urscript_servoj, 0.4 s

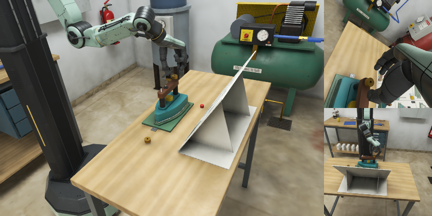R joints 16 18 92 30 -86 -65, 644 -45 1015, 11 -9 -99, 63 78 0, 54, tips 20 18 149, 30 93 150, 8 90 150, -14 48 79. Torso joints 828. Base. Camera 810 -1003 1433, -20 82 -54, 98 20 -7
servoj([0.2706, 0.3084, 1.6016, 0.5318, -1.5069, -1.1328])
rq_move(135)
set_thumb([0.020, 0.018, 0.149])
set_index([0.030, 0.093, 0.150])
set_middle([0.008, 0.090, 0.150])
set_ring([-0.014, 0.048, 0.079])
set_torso([0.828])
set_base([0.000, 0.000, 0.0000])

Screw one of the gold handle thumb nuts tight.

servoj([0.3012, 0.4480, 1.3864, 0.6542, -1.7026, -1.4626])
rq_move(160)
set_thumb([0.020, 0.024, 0.149])
set_index([0.030, 0.084, 0.150])
set_middle([0.008, 0.082, 0.149])
